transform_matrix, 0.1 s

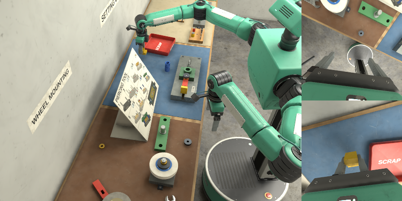R 711 -510 944, -1 -1 -100, -31 -95 1, 36. L 427 262 1126, 0 0 -100, 0 -100 0, 110. Base. Camera 726 1078 2056, -3 -71 -71, -100 5 0
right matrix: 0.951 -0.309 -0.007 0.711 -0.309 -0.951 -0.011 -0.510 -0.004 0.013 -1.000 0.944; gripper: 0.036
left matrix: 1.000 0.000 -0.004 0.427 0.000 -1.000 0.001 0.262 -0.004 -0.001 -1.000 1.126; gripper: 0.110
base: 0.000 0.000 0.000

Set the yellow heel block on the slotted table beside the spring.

right matrix: 0.903 -0.430 -0.010 0.684 -0.430 -0.903 -0.010 -0.500 -0.004 0.013 -1.000 0.980; gripper: 0.026
left matrix: 1.000 0.001 -0.003 0.426 0.001 -1.000 0.000 0.262 -0.003 0.000 -1.000 1.126
